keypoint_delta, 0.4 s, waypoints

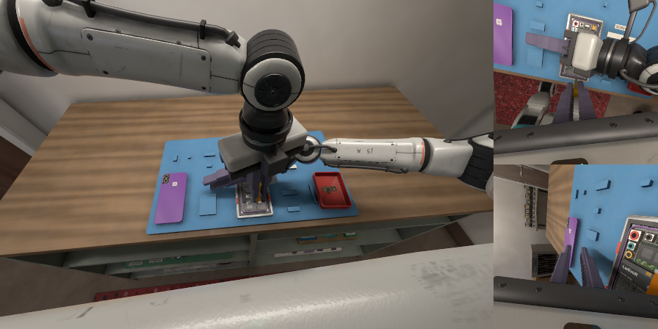R -96 440 255, -90 44 -7, 44 90 4, 20. L 25 361 192, 0 100 0, 90 0 43, 10. Base. Head -8 54. Camera 496, 0 81 58, 100 0 0

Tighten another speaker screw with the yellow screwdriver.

R500500500 L499503499484501504518501495 B500500500 E500500
